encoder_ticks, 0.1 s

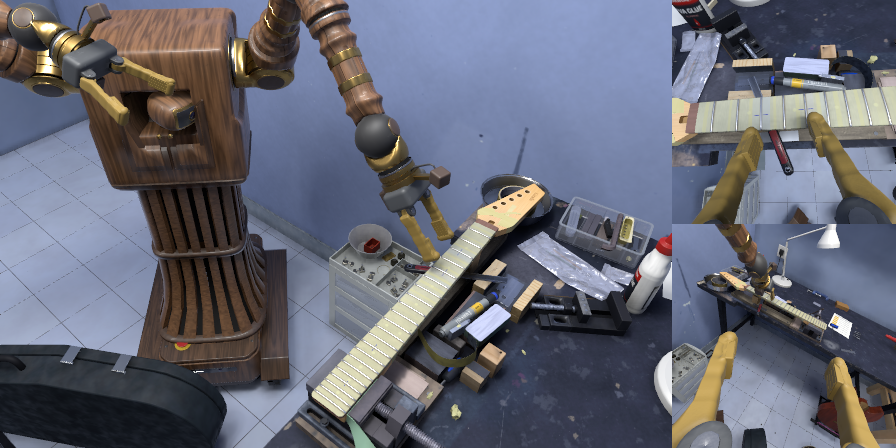R joints 145 35 70 124 88 20 47, 387 53 325, 43 81 -40, 89 -45 6, 100. L joints 146 10 -23 100 128 14 82, 529 518 113, 42 47 -77, 82 -57 9, 53. Torso joints 215. Camera 1159 289 731, -74 7 -67, 8 100 1
3697,2443,2844,3461,3049,2273,2582,100,3709,2165,1786,3180,3505,2203,2979,53,215

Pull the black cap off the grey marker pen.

3698,2443,2844,3460,3055,2274,2576,100,3693,2376,1913,3003,3519,2309,2775,53,214
